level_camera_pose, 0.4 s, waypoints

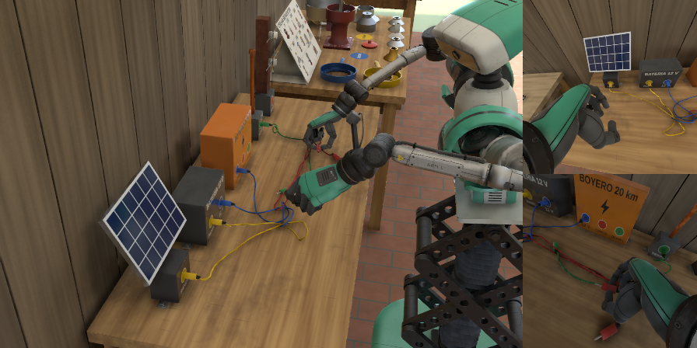R 185 945 1642, -6 92 -39, -99 1 16, 3, tips 17 34 106, 18 58 108, 6 45 62, -10 44 56, -22 42 51. L 107 730 1049, -8 91 42, 98 -1 20, 15, tips 17 -26 107, 17 -68 107, 6 -43 74, -10 -40 66, -21 -39 60. Base. Camera 1807, 0 53 85, 100 0 0
R546736661494592461401501516003t500500500i500500500m500500500r500500500l500500500 L527682512492591542598499520015t500500500i500500500m500500500r500500500l500500500 B500500500

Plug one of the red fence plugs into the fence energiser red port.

R536731655482592465419507559000t501508497i502492496r500499500l501500500 L527683512492591542598499520015r500499500
